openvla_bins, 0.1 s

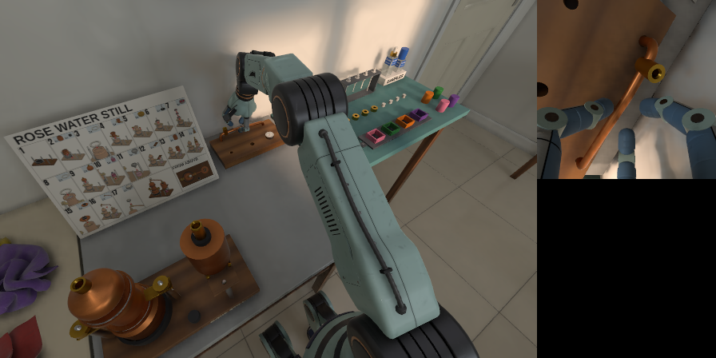R -113 -202 878, -26 43 87, -47 -84 27, 30, tips 0 -23 147, 20 12 147, -20 12 147. Base. Camera 627, 0 -63 -78

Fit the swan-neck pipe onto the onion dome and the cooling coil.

128 129 129 128 128 128 38 128 129 128 128 128 128 129 127 128 128 128 128
